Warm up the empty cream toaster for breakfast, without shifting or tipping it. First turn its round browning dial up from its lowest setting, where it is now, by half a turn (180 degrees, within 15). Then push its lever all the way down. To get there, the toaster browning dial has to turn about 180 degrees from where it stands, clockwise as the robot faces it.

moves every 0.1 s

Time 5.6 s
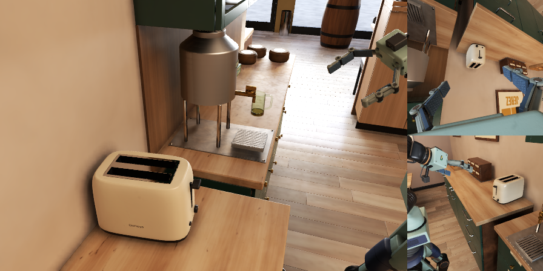C530 R591572443418556487530523408138e701522382

hold
hold
R498502502502499499500
R496505504505497498500
R493508506508496498500e498495513
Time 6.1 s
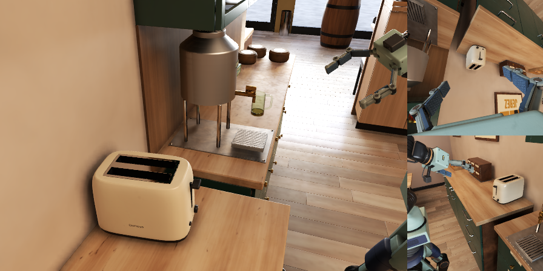C530 R590573444419558488533527410138e700521383

R490511508511494497500e498493518
R486513510514492496500e494491522
R482515512518490495500e490490524
R478517512521487494500e487489526
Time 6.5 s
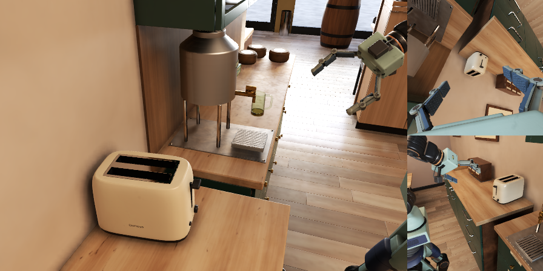C530 R583579448425566491548544424138e698517392

R474517512524485495500e483488528
R469517511527482495500e480488528
R463517508530479495500e475488528
R457516504532477496500e470489526
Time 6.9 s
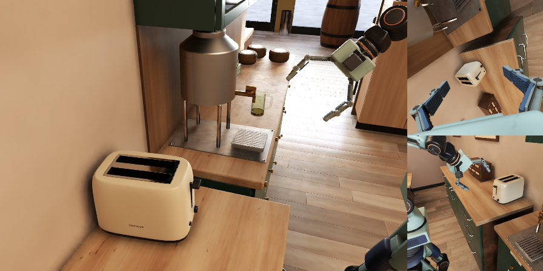C530 R569587453433574500569563465138e688512405

R451516501535474497500e463490522
R448522500538473497500e455490517
R452532505536478497500e449492509
R460541508529487498500e446496502
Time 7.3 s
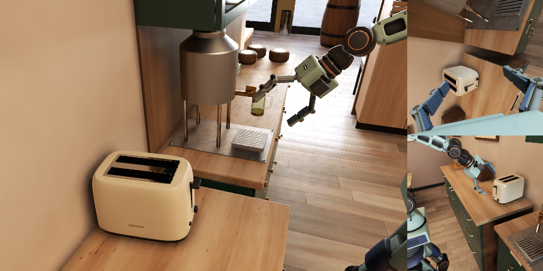C530 R548599455435575515576560525138e669508413

R467545502520493501500
R468544488513496505500
R468541475508497507500
R472538467505497508500e454508506
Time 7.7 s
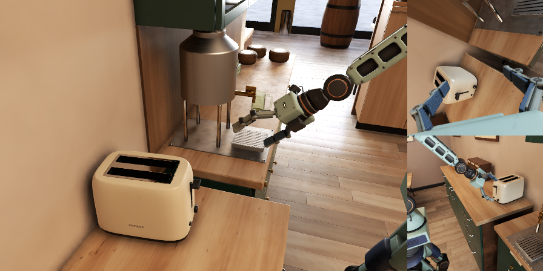C530 R533617448429567524569558542138e646509414

R477534464502497509500e458510510
R484530465500497509500e462511511
R488526463498497508500e465512511
R492521467497498507500e469513511
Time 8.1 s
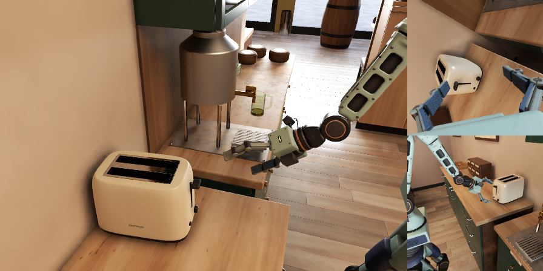C530 R526629432421558521560566545138e629514418

R495517471497498507500e473513511
R497513474497498507500e477513510
R499510477497499506500e482511509
R500506482497499504500e486509508
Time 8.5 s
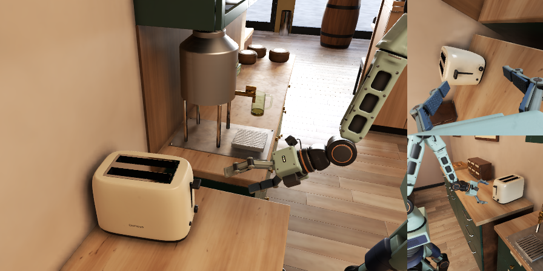C530 R525634422416551518553573543138e618519422

R500504487497499503500e490506507
R500503491498499502500e493505505
Re496503503
R501500499500500501500
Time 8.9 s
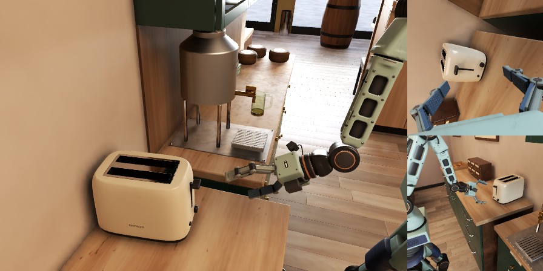C530 R525636418414549516550576542138e615521424

hold
hold
hold
R496507501500500502460
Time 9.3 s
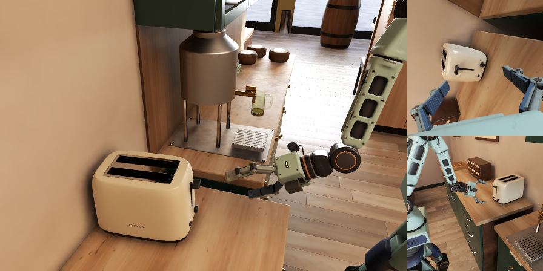C530 R525636418413548516550576542138e615521425

R491515502501500504460
R485522504501500507460
R483525505502500510460
R481529505502500512460
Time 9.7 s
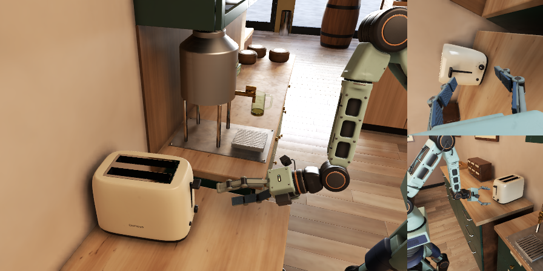C530 R518646420409537517540581544098e600533429

R480529504502500513460
R482525503502500512460
R485520503502500511460
R487515503501500508500
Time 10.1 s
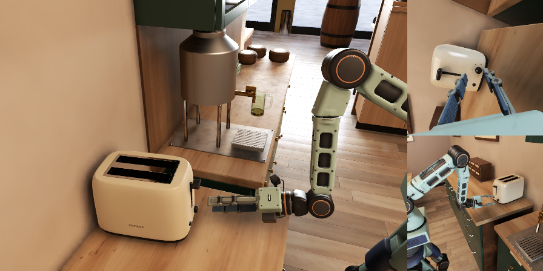C530 R510656422404520518526585546040e584555432

R490511502501500505500
R495506501
R499502500
hold
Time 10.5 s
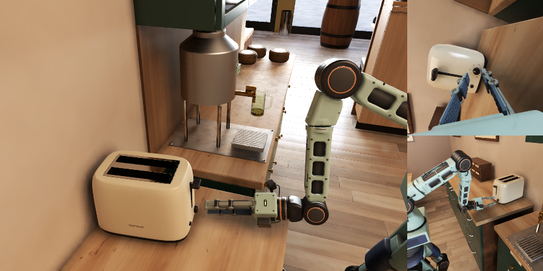C530 R508658422403517518523585547036e581562432

hold
R493503501
R485506503
R483506503
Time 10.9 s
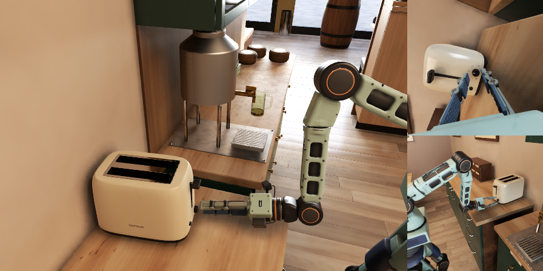C530 R504660423403517518524585547036e580563433

R487504502
R491502501
R493502501
R496501501
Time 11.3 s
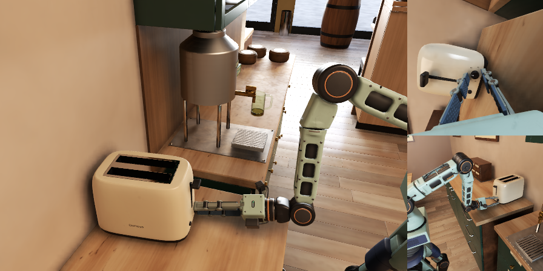C530 R500661424403517518524585547036e579565433

hold
hold
R500500500500500500482
hold
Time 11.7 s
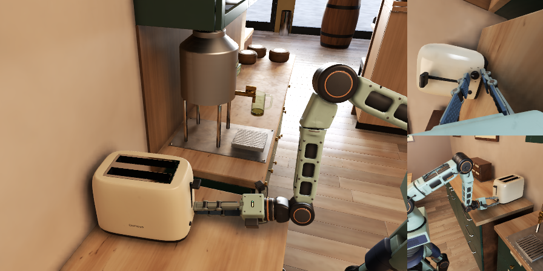C530 R500661424403517518524585547033e580565433

hold
hold
hold
hold
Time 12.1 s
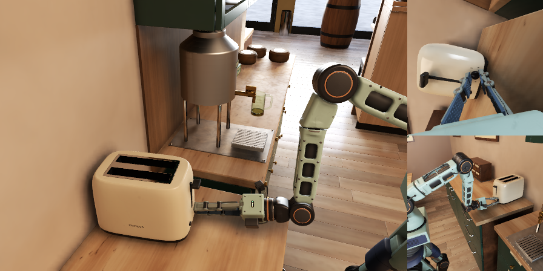C530 R500661424403517518523585547023e579565433

R500500500489502502500
R500500500477504504500
R500501500465505506500
R500501500457507507500
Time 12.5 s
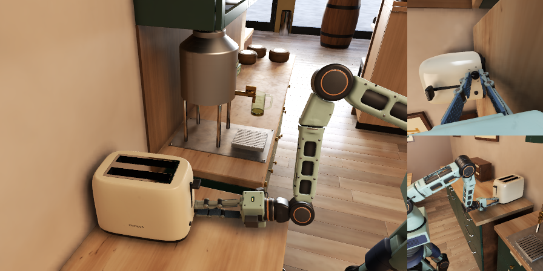C530 R500661424403516517518598508023e581567440

R500501500451508507500
R500501499449508508500
R500501499448509509500
R500501499449509509500
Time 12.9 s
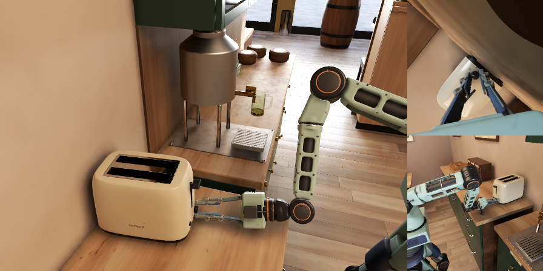C530 R500661424403517518501576435023e586577457

R500501499448508509500
R500501500448508509500
R500501500449509508500
R500501500449509508500
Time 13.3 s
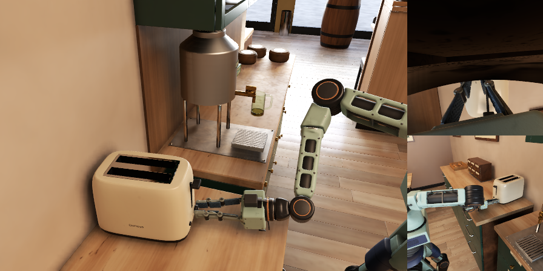C530 R500661423403517517484508402023e596593473

R500501500448510509500e525548524
R500501500449510509500
R500502500450509508500
R500502501453508507500e526546509
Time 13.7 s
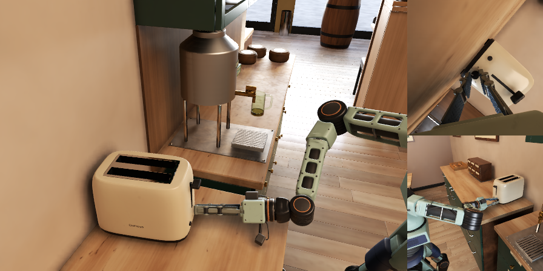C530 R500660423403516517477443421023e608615482

R500502501461507505500
R500502501472505504500
R500502501485503502500
hold
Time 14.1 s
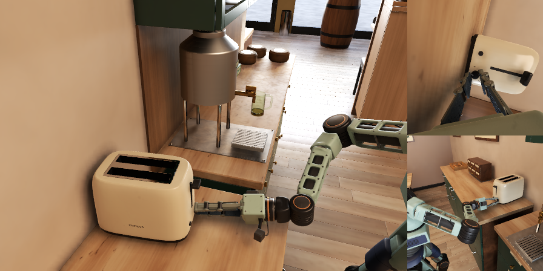C530 R500660424403515517479413456023e616628483

hold
R500502501501501499510
hold
hold
